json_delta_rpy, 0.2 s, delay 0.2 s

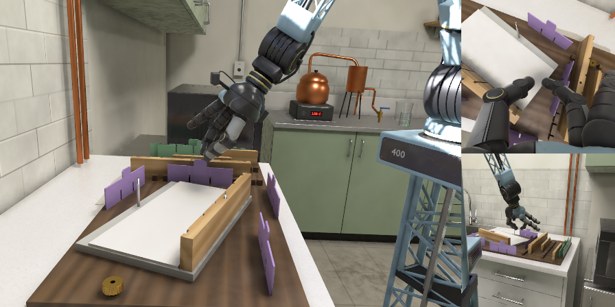R 581 -238 132, 55 -13 -83, -14 -99 7, 13, tips 0 -19 176, 30 123 158, 0 17 178, -30 124 157. Camera 865 461 331, -42 -87 -26, -90 42 6

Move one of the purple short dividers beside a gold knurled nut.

{"arm": {"position": {"x": -4.8, "y": -24.9, "z": -1.8}, "rotation": {"roll": -0.1, "pitch": -0.9, "yaw": -7.6}, "grip": 0.09}}
